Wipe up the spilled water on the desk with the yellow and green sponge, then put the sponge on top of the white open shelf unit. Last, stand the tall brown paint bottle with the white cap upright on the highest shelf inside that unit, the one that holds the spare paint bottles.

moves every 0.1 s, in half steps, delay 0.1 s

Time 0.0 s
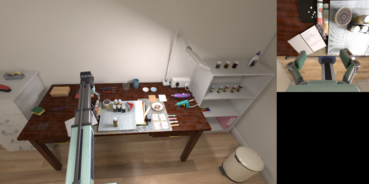C539 R411692457500600500599500510096e416639433

hold
R486502502500496500500
R464506503500490500500
R430510505500482500500
R402516507500474500500
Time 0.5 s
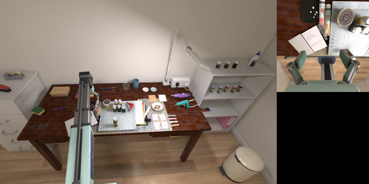C539 R406693458500600500599500515096e411639434

R380518510500468500500
R368520512500464500500
R364520512500462500500
R362520510500462500500
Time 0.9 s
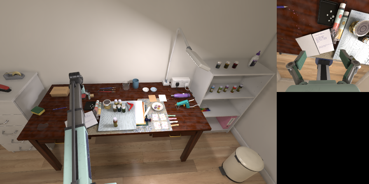C539 R384696460500600500594500535096e392642436

R362520510500462502500
R362520510500464502500
R362520510500464502500
R362520510500464500500
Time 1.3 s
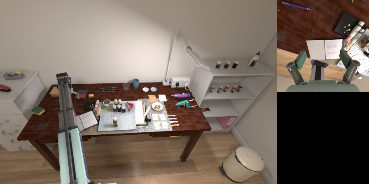C539 R363699461500600500585500553096e376644438

R360520511500462500500
R362522510500462500500
R362522512500462502500
R362520510500462502500
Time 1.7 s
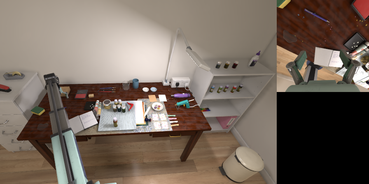C539 R336703464501600500569499572096e349648442

R362520510500462502500
R362520510500464500500
R362522512500464500500
R362524512500462500500
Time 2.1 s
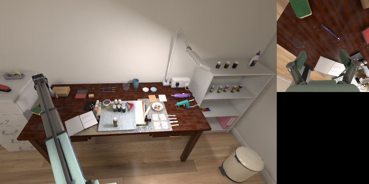C539 R312707466501600500551500586096e327651446

R362528510500466502500
R366534510500472502500
R372540509500482502500
R382548510500490500500
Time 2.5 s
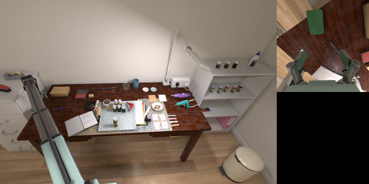C539 R289712468500600500535500594096e305656449

R406546508
R434536505
R462522503
R480512501
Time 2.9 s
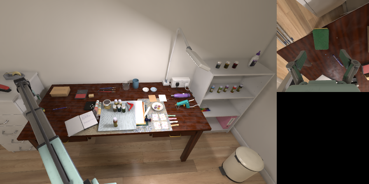C539 R276718469501600500533500594096e294661450

R488506502
R494504501
hold
hold
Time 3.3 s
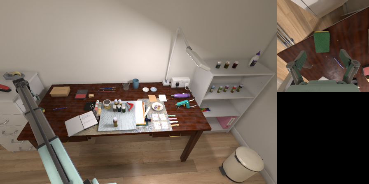C539 R274720469500600500534500594096e291663451

R500500500
hold
hold
R500518498
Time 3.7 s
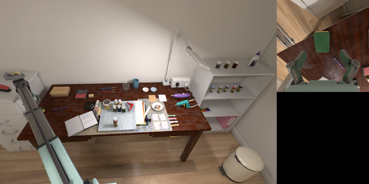C539 R274720469500600500534500594096e291663451

R502540498
R501566496
R501580496
R501578496
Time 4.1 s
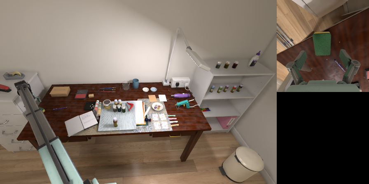C539 R274729469500600500534500594096e291671450

R501570496
R502554498
R500542500
R500528500
